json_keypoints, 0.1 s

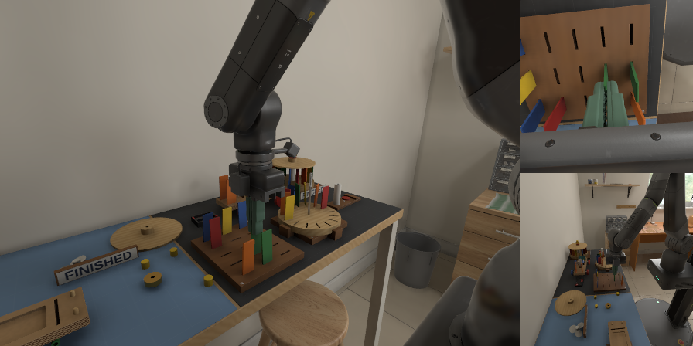R 457 58 875, 0 0 -100, -100 -1 0, 2. Base. Camera 93 339 1117, 75 -60 -28, -63 -78 0
{"arm": {"points": [457.0, 58.1, 995.4, 468.0, 58.0, 875.4, 446.2, 57.7, 875.4]}, "base": [0.0, 0.0, 0.000]}

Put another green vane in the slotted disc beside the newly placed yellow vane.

{"arm": {"points": [457.3, 58.1, 1024.1, 467.3, 58.1, 904.1, 447.3, 57.6, 904.1]}, "base": [-0.1, -0.1, 0.000]}
